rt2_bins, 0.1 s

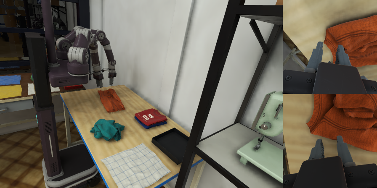R 346 171 87, 17 0 -99, 26 -97 5, 31. L 480 196 84, 1 0 -100, -59 -81 -1, 31. Base. Camera -220 -1237 711, 56 72 -41, 82 -57 11

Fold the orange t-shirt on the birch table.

0 129 137 124 129 126 117 171 129 128 125 128 128 139 170 128 128 128
